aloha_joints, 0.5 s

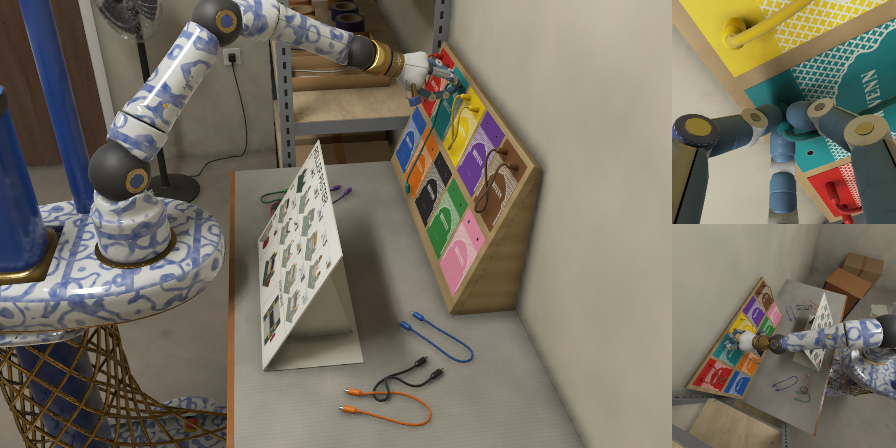R joints -42 43 -22 77 -95 10 -5, 774 295 333, 91 12 -39, -31 82 -49, 6, tips 0 -11 145, 10 5 146, -10 5 146. Torso joints 585. Base. Camera 329 -1131 963, 10 81 -57, 99 -12 -1
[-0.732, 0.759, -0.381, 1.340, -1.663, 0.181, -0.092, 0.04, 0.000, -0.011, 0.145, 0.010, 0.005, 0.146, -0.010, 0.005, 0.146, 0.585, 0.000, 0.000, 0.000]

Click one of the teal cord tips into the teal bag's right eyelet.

[-0.709, 0.789, -0.370, 1.295, -1.596, 0.175, -0.163, 0.00, 0.000, 0.001, 0.139, -0.008, -0.004, 0.135, 0.009, -0.005, 0.135, 0.585, 0.000, 0.000, 0.000]
